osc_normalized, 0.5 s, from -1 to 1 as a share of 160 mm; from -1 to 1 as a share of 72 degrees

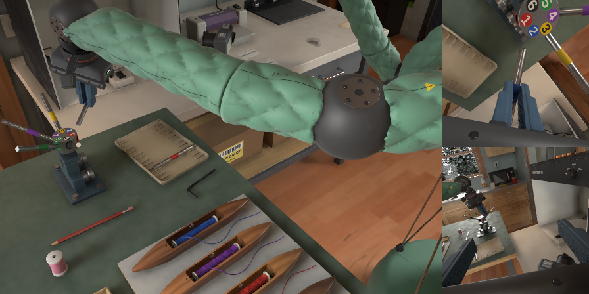R 642 -461 322, 93 36 -7, 36 -93 2, 110. L 1083 -59 173, 16 -23 -96, 94 -27 22, 9. Camera 807 680 643, -2 -77 -64, -100 2 0

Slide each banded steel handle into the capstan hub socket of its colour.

[-0.003, -0.003, 0.001, 0.000, 0.000, 0.000, -1.00, 0.022, 0.033, -0.022, 0.000, 0.000, 0.000, 1.00]
